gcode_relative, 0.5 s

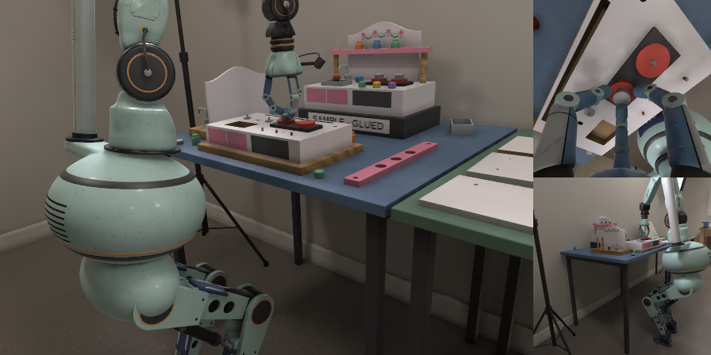R 278 -120 875, 1 -1 -100, -99 -14 -1, 28, tips 0 -27 146, 23 14 147, -12 6 140. Base. Camera -485 -850 1060, 64 69 -32, 72 -70 -7

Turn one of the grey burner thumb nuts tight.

G91 G1 X0.0 Y-0.2 Z-0.4 A0.1 B0.3 C24.6 S46.8
M100 (thumb) 0.0 1.1 -0.1
M100 (index) -1.4 -1.3 -0.2
M100 (middle) -3.9 2.2 1.7
